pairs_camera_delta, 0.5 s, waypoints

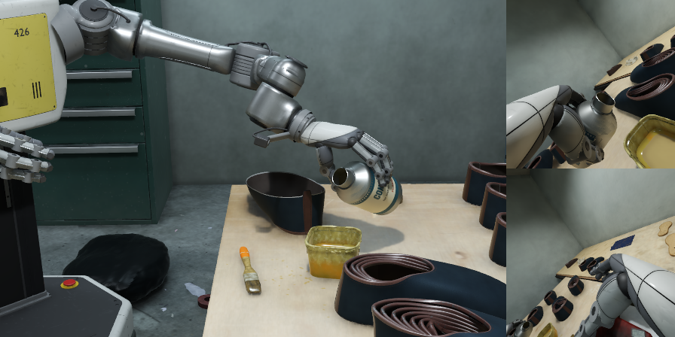R -324 -29 1202, 89 21 40, 34 26 -90, 104, tips 9 -10 133, 25 112 135, 7 113 135, -11 113 131. L 200 33 1465, 47 88 9, -74 34 58, 71, tips 12 -9 134, 25 -96 136, 7 -97 135, -11 -95 131. Camera 644, -3 -95 -32

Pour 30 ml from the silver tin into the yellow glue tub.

R: position x=+0 y=+0 z=+0 rotation rx=+0.0 ry=+0.0 rz=-0.1 | L: position x=+3 y=-6 z=+4 rotation rx=+12.3 ry=+3.5 rz=-11.5 grip=-15 thumb thumb_x=+3 thumb_y=-37 thumb_z=-6 index index_x=-1 index_y=+20 index_z=-2 middle middle_x=+0 middle_y=+13 middle_z=-2 ring ring_x=+0 ring_y=+5 ring_z=+0
